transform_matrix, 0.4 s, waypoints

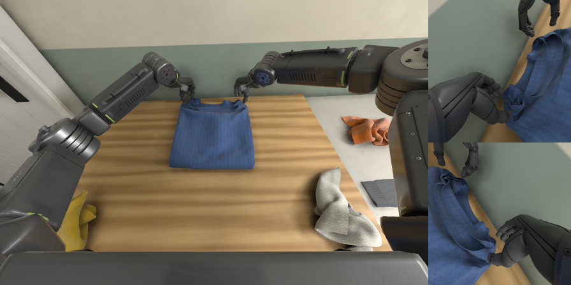R 660 -108 200, 2 -1 -100, 91 41 2, 36, tips 13 15 104, 18 63 105, 4 64 106, -11 64 102, -24 66 92. L 659 104 201, 3 0 -100, -89 46 -2, 36, tips 13 -15 104, 18 -63 105, 3 -63 105, -10 -63 102, -23 -65 92. Base. Head 0 54. Camera 127 0 639, 58 0 -82, 0 -100 0
right matrix: -0.414 0.910 0.023 0.660 0.910 0.415 -0.011 -0.108 -0.019 0.016 -1.000 0.200; gripper: 0.036; thumb: 0.013 0.015 0.104; index: 0.018 0.063 0.105; middle: 0.004 0.064 0.106; ring: -0.011 0.064 0.102; little: -0.024 0.066 0.092
left matrix: -0.455 -0.890 0.026 0.659 -0.890 0.455 0.001 0.104 -0.013 -0.023 -1.000 0.201; gripper: 0.036; thumb: 0.013 -0.015 0.104; index: 0.018 -0.063 0.105; middle: 0.003 -0.063 0.105; ring: -0.010 -0.063 0.102; little: -0.023 -0.065 0.092
base: 0.000 0.000 0.000
head: -0.001 0.951

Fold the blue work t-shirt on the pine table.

right matrix: -0.076 0.989 0.126 0.651 0.997 0.075 0.010 -0.094 0.000 0.127 -0.992 0.213; index: 0.018 0.064 0.105
left matrix: -0.141 -0.982 0.122 0.657 -0.990 0.139 -0.023 0.098 0.005 -0.124 -0.992 0.213; thumb: 0.013 -0.015 0.105; index: 0.018 -0.064 0.106; middle: 0.004 -0.063 0.105; ring: -0.011 -0.063 0.102
head: 0.001 0.951
